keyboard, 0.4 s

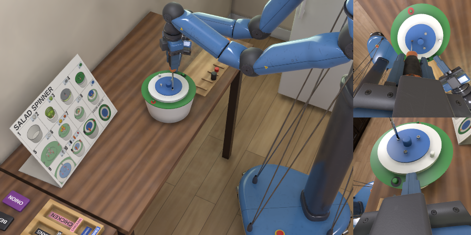R -3 1326 1479, -22 57 -79, -97 -1 26, 0. L -12 1181 1353, -2 100 1, -36 -1 93, 33. Base. Camera 1458, 0 74 67, 100 0 0

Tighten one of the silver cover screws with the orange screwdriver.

L> w1 e50 x32
